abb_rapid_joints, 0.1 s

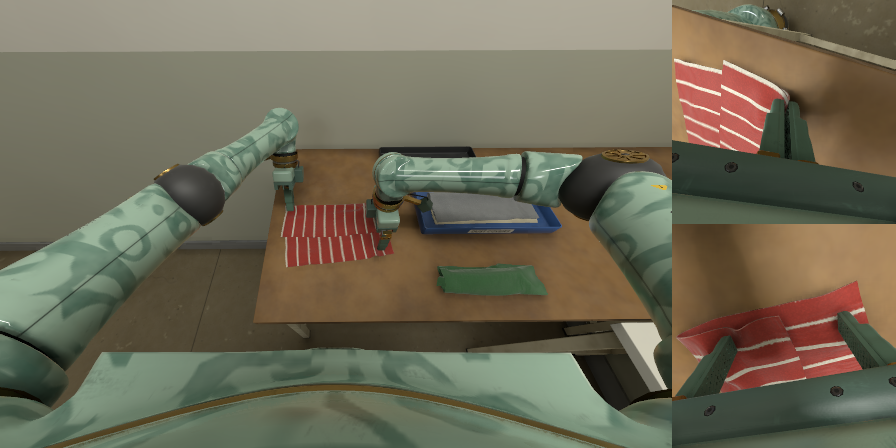R joints 81 28 -101 95 98 -87 6, 458 -119 14, 0 -2 -100, -100 -1 0, 103. L joints 72 1 -61 26 110 -129 -20, 529 133 21, -44 0 -90, 90 1 -44, 2. Torso joints 324. Base. Head 0 58. Camera 139 0 546, 53 0 -85, 0 -100 0
T_ROB_R: MoveAbsJ [81.0,28.1,-101.4,95.0,98.1,-87.5,5.9], vmax, fine, tool0;
T_ROB_R: g_MoveTo 102.6;
T_ROB_L: MoveAbsJ [71.8,0.6,-60.6,26.3,110.1,-129.3,-20.2], vmax, fine, tool0;
T_ROB_L: g_MoveTo 2.4;
Set_torso [324.3];
Set_base [0.0,0.0,0.0];
Set_head [0.1,58.0];

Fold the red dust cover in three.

T_ROB_R: MoveAbsJ [80.7,27.8,-101.3,93.7,98.5,-87.3,4.8], vmax, fine, tool0;
T_ROB_R: g_MoveTo 103.1;
T_ROB_L: MoveAbsJ [72.1,0.2,-60.6,25.3,109.9,-129.1,-20.8], vmax, fine, tool0;
T_ROB_L: g_MoveTo 2.7;
Set_head [0.2,58.0];
